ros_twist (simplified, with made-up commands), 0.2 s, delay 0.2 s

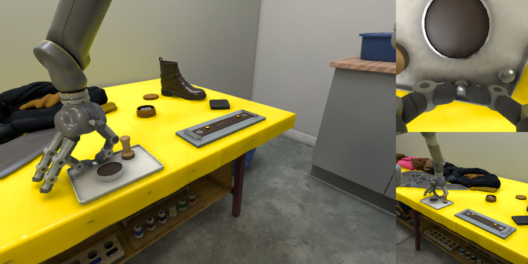R 730 78 12, 0 0 -100, 18 98 0, 10, tips 0 -19 158, 30 122 159, 0 15 160, -30 122 159. Base. Camera 233 342 338, 46 -77 -44, -86 -51 -2

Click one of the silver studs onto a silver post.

twist: {linear: {x: -0.003, y: -0.002, z: 0.062}, angular: {x: 0.00, y: 0.00, z: -0.20}}
gripper: {position: 0.000}
thumb: {thumb_x: 0.000, thumb_y: 0.000, thumb_z: 0.000}
index: {index_x: 0.000, index_y: -0.025, index_z: 0.017}
middle: {middle_x: 0.000, middle_y: 0.000, middle_z: 0.000}
ring: {ring_x: 0.000, ring_y: -0.024, ring_z: 0.016}
cmd_vel: {linear: {x: 0.000, y: 0.000}, angular: {z: 0.00}}
